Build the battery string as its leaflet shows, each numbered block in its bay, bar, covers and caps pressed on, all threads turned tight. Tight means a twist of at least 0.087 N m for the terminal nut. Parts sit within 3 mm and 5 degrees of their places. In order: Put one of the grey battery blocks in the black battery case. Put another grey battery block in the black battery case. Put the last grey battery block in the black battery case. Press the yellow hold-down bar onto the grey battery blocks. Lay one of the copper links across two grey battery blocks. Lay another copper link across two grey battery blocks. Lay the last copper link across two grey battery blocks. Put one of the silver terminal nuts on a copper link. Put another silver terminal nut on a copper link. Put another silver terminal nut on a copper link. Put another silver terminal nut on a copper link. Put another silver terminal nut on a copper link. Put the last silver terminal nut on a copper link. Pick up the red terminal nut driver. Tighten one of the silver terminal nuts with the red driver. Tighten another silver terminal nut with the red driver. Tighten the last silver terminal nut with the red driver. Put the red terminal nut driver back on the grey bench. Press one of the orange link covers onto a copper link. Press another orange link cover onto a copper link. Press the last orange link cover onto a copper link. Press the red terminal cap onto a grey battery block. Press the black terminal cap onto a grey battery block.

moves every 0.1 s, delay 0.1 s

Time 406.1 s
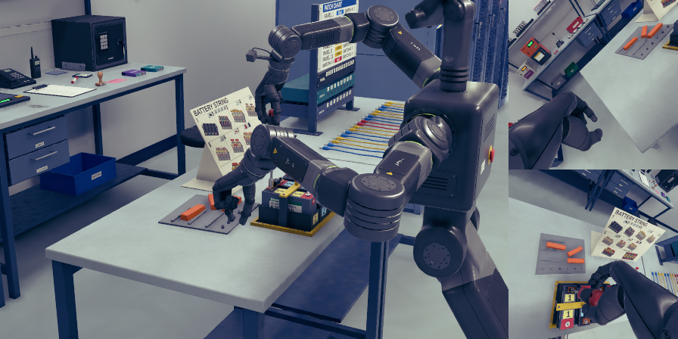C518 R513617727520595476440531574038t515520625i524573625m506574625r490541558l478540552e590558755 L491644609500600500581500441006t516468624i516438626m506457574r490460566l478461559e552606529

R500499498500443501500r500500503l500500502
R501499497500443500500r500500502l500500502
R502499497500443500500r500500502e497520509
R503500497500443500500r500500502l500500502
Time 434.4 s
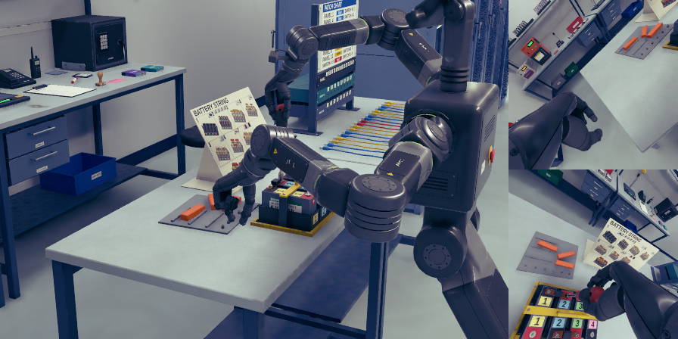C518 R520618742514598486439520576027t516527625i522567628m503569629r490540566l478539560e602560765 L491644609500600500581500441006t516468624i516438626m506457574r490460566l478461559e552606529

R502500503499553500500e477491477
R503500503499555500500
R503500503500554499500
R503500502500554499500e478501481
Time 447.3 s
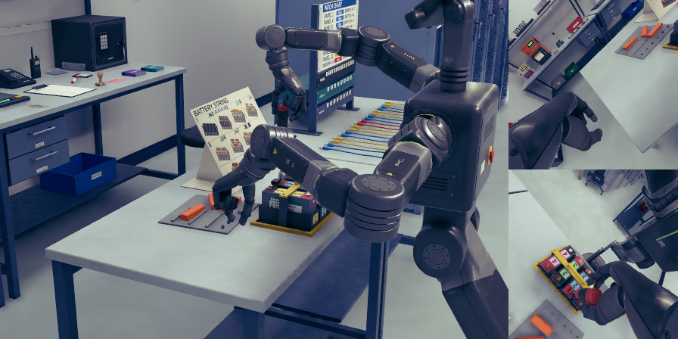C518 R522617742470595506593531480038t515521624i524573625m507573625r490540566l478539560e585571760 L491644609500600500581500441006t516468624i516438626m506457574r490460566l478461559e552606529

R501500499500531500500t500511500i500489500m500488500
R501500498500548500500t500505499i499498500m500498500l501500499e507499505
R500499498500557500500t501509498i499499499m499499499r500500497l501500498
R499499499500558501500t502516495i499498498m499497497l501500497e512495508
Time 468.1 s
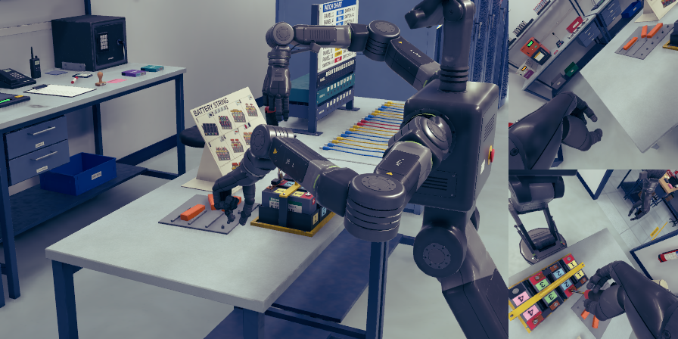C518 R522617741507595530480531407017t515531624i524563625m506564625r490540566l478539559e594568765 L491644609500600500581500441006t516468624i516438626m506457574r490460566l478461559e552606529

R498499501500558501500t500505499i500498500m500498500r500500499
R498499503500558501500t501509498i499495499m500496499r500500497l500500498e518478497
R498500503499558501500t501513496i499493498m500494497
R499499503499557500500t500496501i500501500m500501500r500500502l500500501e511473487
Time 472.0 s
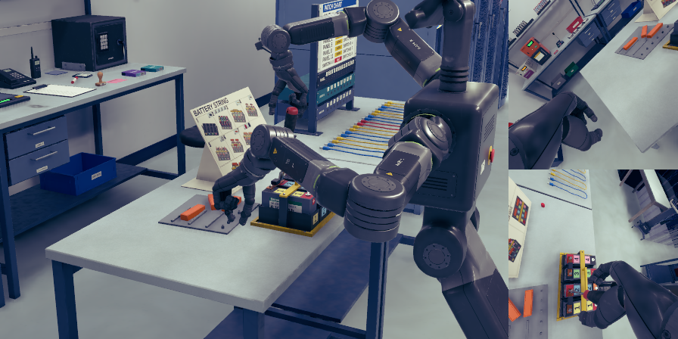C518 R522617742473595485583531546060t515509625i524584625m506584625r490541566l478539559e589552749 L491644609500600500581500441006t516468624i516438626m506457574r490460566l478461559e552606529

R509501493
R511501491
R511501491
R510501491
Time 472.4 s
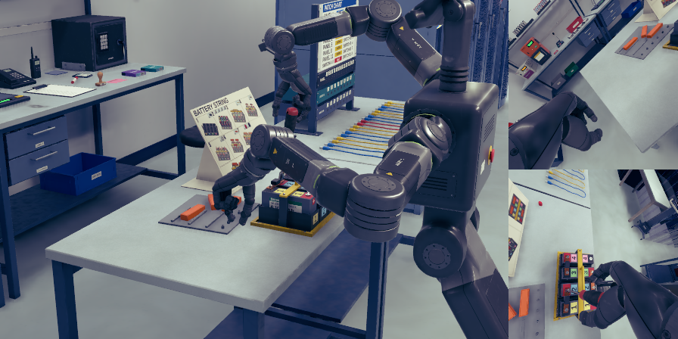C518 R525618739473595485583531546060t515509625i524584625m506584625r490541566l478539559e591551750 L491644609500600500581500441006t516468624i516438626m506457574r490460566l478461559e552606529

R509501493
R506500496
hold
hold
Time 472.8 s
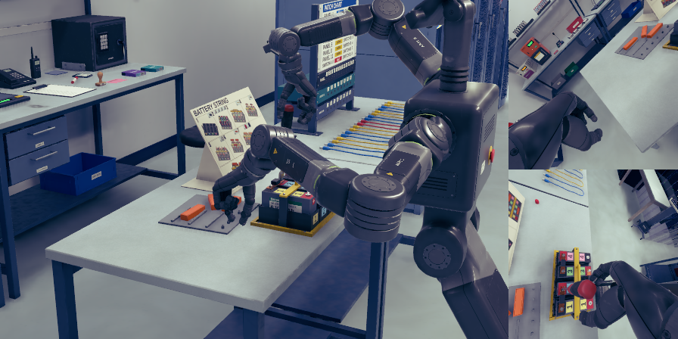C518 R528618736472595485583531546060t515509625i524584625m506584625r490541566l478539559e593550751 L491644609500600500581500441006t516468624i516438626m506457574r490460566l478461559e552606529

hold
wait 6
R499499507
R496498512
R495497514499500499500
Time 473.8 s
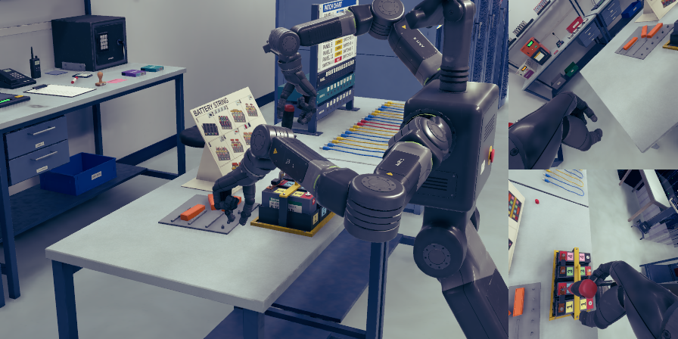C518 R528618737473595485583531546060t515509625i524584625m506584625r490541566l478539559e593550751 L491644609500600500581500441006t516468624i516438626m506457574r490460566l478461559e552606529

R496497513
R499498508500500500500
hold
R501499501
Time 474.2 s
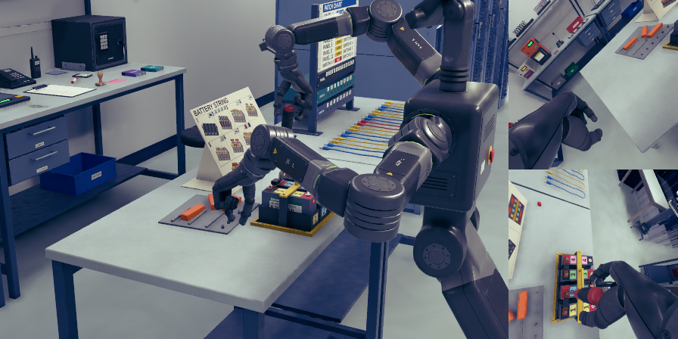C518 R526617742474595484584531545060t515509625i524584625m506584625r490541566l478539559e592552752 L491644609500600500581500441006t516468624i516438626m506457574r490460566l478461559e552606529

hold
hold
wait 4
Rt500502500i500497500m500498500
Rt500508500i500492500m500492500
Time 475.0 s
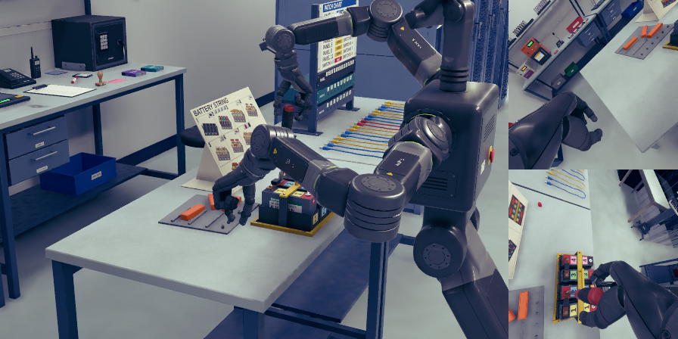C518 R526617742473595485584531545060t515509625i524584625m506584625r490541566l478539559e592551752 L491644609500600500581500441006t516468624i516438626m506457574r490460566l478461559e552606529

Rt500512500i500488500m500488500
Rt500511500i500488500m500488500
Rt500511500i500488500m500488500
Rt500510500i500489500m500488500
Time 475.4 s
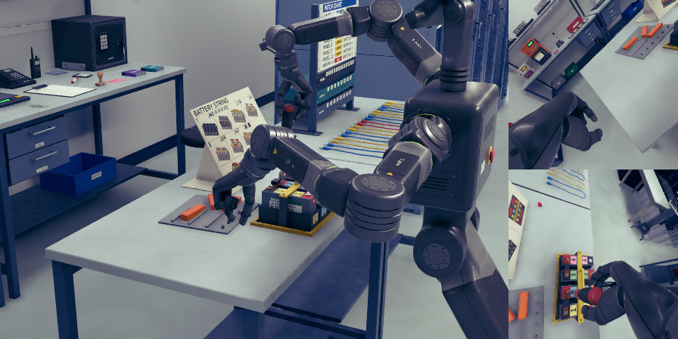C518 R526617742473595485584531545036t515520625i524571625m506571625r490541566l478539559e592551752 L491644609500600500581500441006t516468624i516438626m506457574r490460566l478461559e552606529

Rt500510500i500495500m500495500
Rt500501499i499500500m500499499
Rt501506498i499499499m500498498r500500499l500500499
Rt501507498i499497499m500496498r500500497l501500497
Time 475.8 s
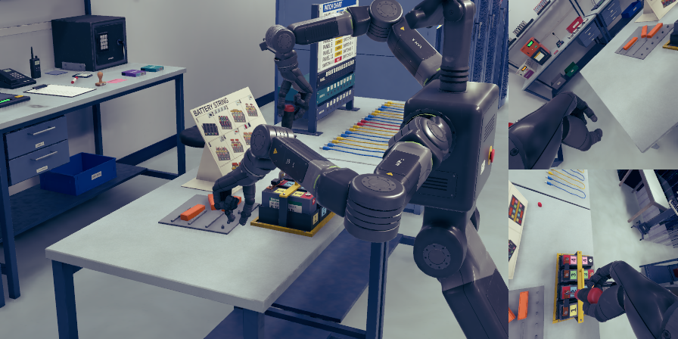C518 R526617742473595485584531545027t515524625i524566626m506567626r490541566l478539559e592551752 L491644609500600500581500441006t516468624i516438626m506457574r490460566l478461559e552606529

Rt501508498i500495499m500495499
Rr500500497
Rr500500497l500500498
Rl500500498
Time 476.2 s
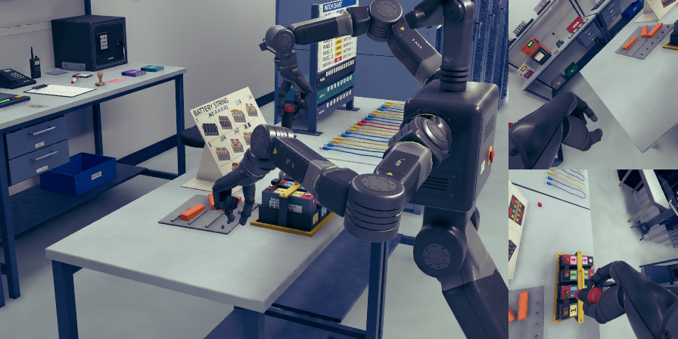C518 R526617742473595485584531545026t515525624i524565625m507566626r490540562l479540556e592551752 L491644609500600500581500441006t516468624i516438626m506457574r490460566l478461559e552606529

Rr500500497l500500498
Rl500501498
R498499501
R494500501r500501498l500501498
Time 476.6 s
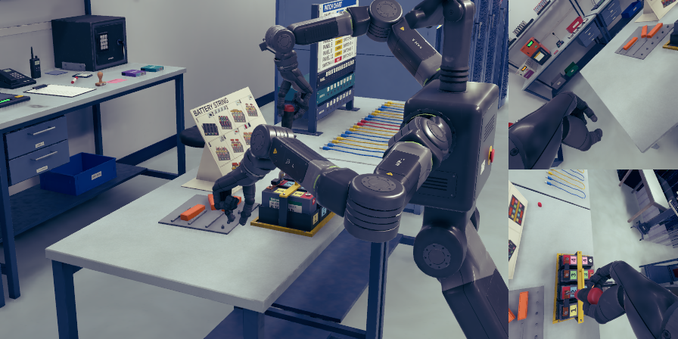C518 R526617742473595485584531545026t515525624i524565625m507566626r490540559l478540554e592551751 L491644609500600500581500441006t516468624i516438626m506457574r490460566l478461559e552606529

R492500501
R492500501500500501500
R495500501t500508499r500502499
R498500501e498498496
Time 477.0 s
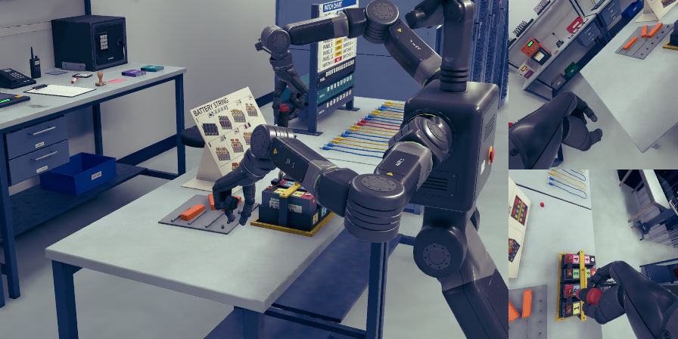C518 R522617742473595485584531545026t516524624i524565625m507565625r490541558l478541552e589553750 L491644609500600500581500441006t516468624i516438626m506457574r490460566l478461559e552606529

hold
hold
hold
hold
R501500501500498501500t500505499i500499500m500498500
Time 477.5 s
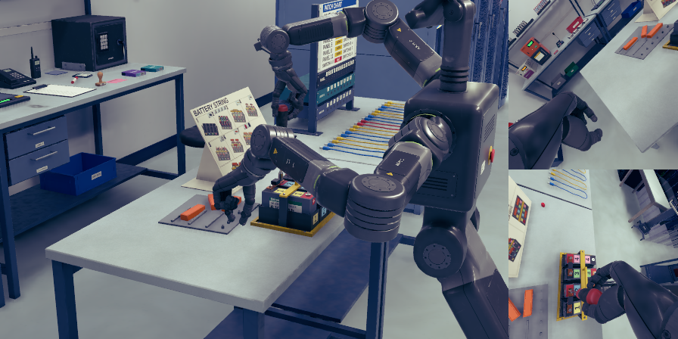C518 R522617742473595485584531546026t515523625i524564625m507565625r490543557l478541552e589552749 L491644609500600500581500441006t516468624i516438626m506457574r490460566l478461559e552606529

R501500501500495501500t500501500i500499500m500499500
R500500501500490500500t500499500i500501500m500501500
R500499501500483500500t500499500i500502500m500502500
R499500502500468500500t500498500i500503500m500503500
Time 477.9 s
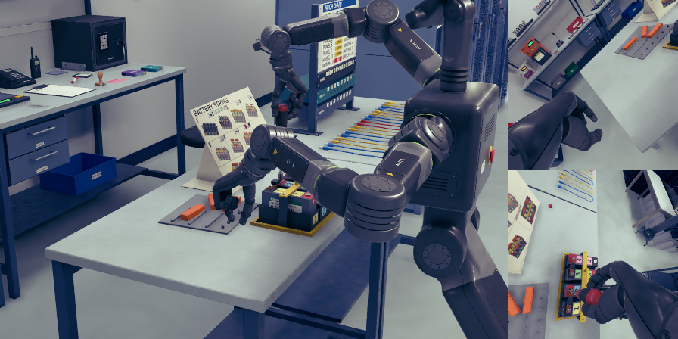C518 R522618742475595482578531554029t516522625i524565625m507565625r490543557l478541552e589552749 L491644609500600500581500441006t516468624i516438626m506457574r490460566l478461559e552606529

R499499502500453501500t500498500i500503500m500504500e512499511
R499499502500444501500t499496499i500506500m500506500r500499502l500500502
R498498501500443501500t499499499r500498504e516502515
R498499501500443500500i500504500r500500504l501498505
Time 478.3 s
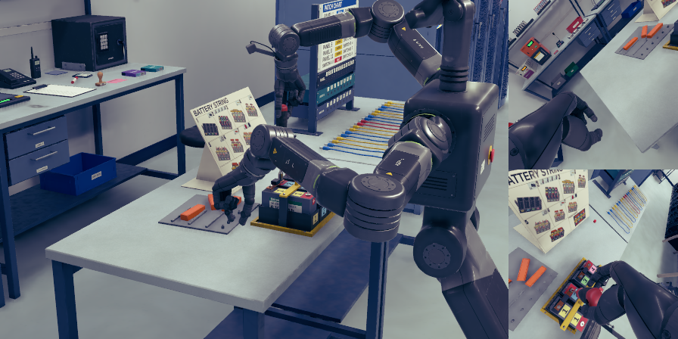C518 R521618742491595470526531591037t515519625i524570625m507571625r490542558l478541553e594552754 L491644609500600500581500441006t516468624i516438626m506457574r490460566l478461559e552606529

R498499500500443500500r500500504
R498499499500443500500t500501500m500501500r499500503l500500503e514511518
R498499498500443501500l500500502
R499498497500442501500r500500502l500500502e511514517
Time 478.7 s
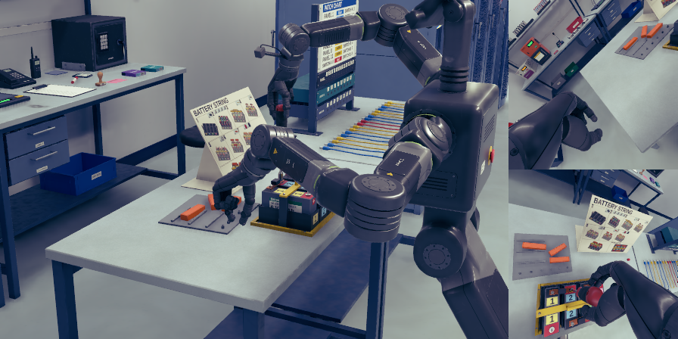C518 R521617742516595473450532581039t515520624i524573625m507573625r490541563l479540557e600556761 L491644609500600500581500441006t516468624i516438626m506457574r490460566l478461559e552606529

R500499498500442501500r500500502
R500499498500443501500
R501500498500443500500r500499501e501520511
R502499498500443500500
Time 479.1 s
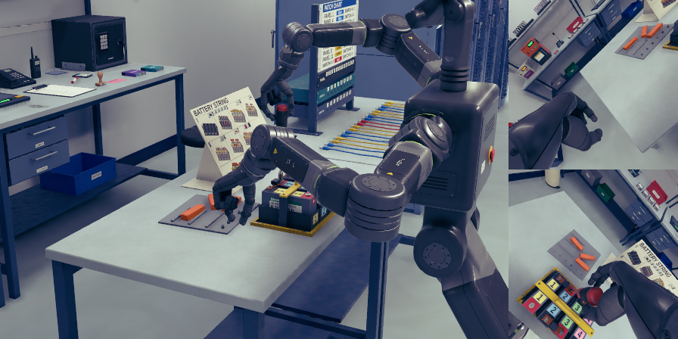C518 R521617741531595494406531517038t515520624i524573625m507574625r490541565l478539559e603564768 L491644609500600500581500441006t516468624i516438626m506457574r490460566l478461559e552606529

R503499497500443501500r500499501
R504500498500443501500e490517503
R504500499500442501500e487514499
R504499499500442500500e483512495
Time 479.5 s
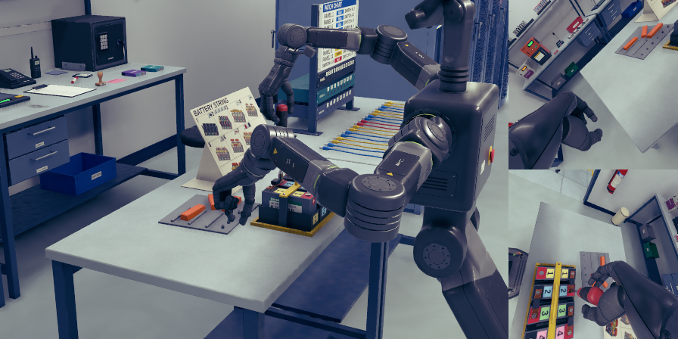C518 R521617741525595518424531442038t515520624i524573625m507574625r490540566l479539559e600572771 L491644609500600500581500441006t516468624i516438626m506457574r490460566l478461559e552606529

R505500499501443500500e482511493
R505499500500443500500e483510492
R505500501500443500500e481508490
R505499502500443500500e483505489
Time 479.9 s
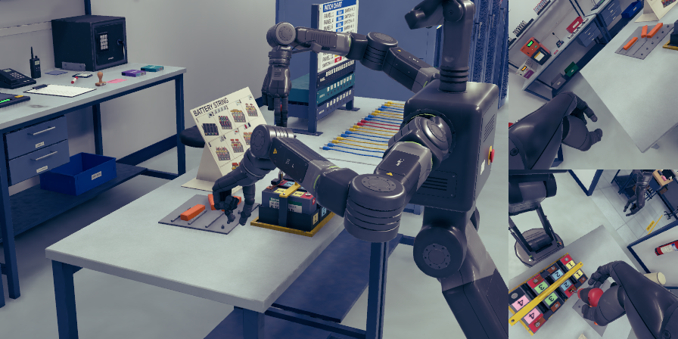C518 R522617741503595530492531405038t515520624i524573625m507574625r490540566l479539559e593576768 L491644609500600500581500441006t516468624i516438626m506457574r490460566l478461559e552606529

R505499503500442500500e485505489
R504499503500442500500e486499488
R504500503501443500500e491487487
R503499504501443501500e497476487
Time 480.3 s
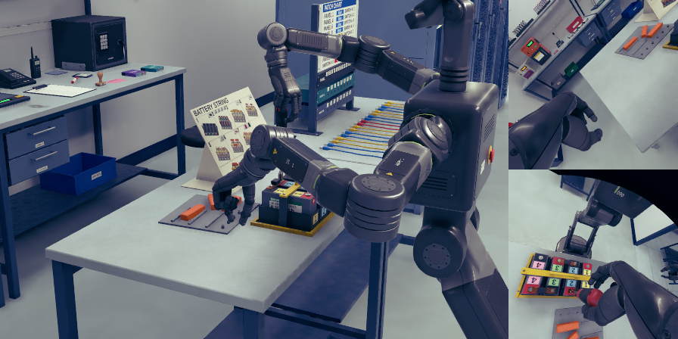C518 R522617741479595522565530431038t515520624i524573625m507574625r490540566l479539559e586578764 L491644609500600500581500441006t516468624i516438626m506457574r490460566l478461559e552606529

R503499504500447500500e499481490
R503498503500465500500
hold
R501499502500498500500
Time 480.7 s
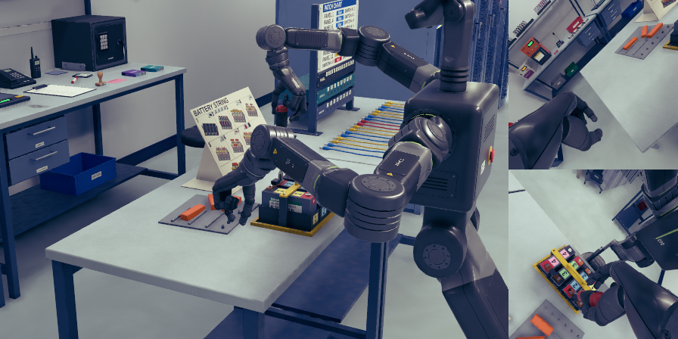C518 R523617742469595506593531481038t515520624i524573625m507574625r490540566l479539559e585571760 L491644609500600500581500441006t516468624i516438626m506457574r490460566l478461559e552606529

hold
hold
R501499499500506500500t500503500i500497500m500497500
R501499499500514500500t500508500i500491500m500492500
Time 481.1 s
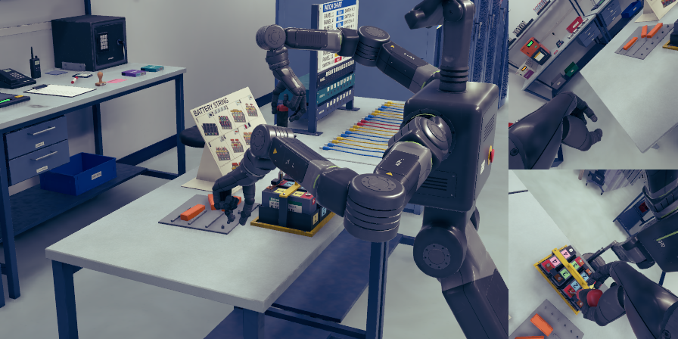C518 R522617742470595506593531481038t515520624i524573625m507573625r490540566l479539559e585571760 L491644609500600500581500441006t516468624i516438626m506457574r490460566l478461559e552606529

R501500499500532500500t500512500i500489500m500488500e502498501
R500500499500548500500t500503499i499499499m500499499
R500499498500557500500t501508498i499501499m499498498r500500498l500500498
R499500498499558500500t501514496i499499499m499496497r500500497l501500497e512498509
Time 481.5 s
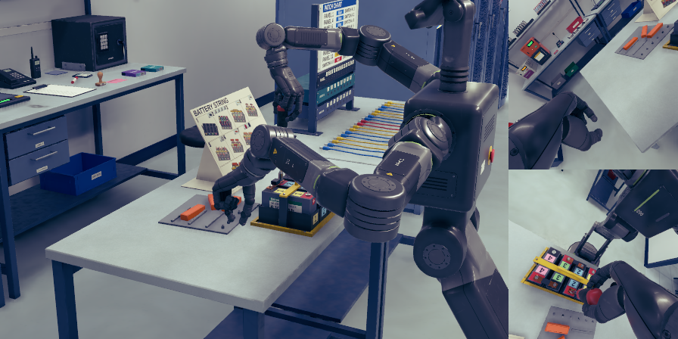C518 R522617741477595521571531437030t515523625i524566625m507570626r490540566l478539559e586571761 L491644609500600500581500441006t516468624i516438626m506457574r490460566l478461559e552606529

R498500498499558501500i499497499m499494498
R498499499500558501500t501513497i499494499m500491498r500500497l501501497e518491509
R498499500500558500500r500500497
R498499500500558500500l500500498e519488507
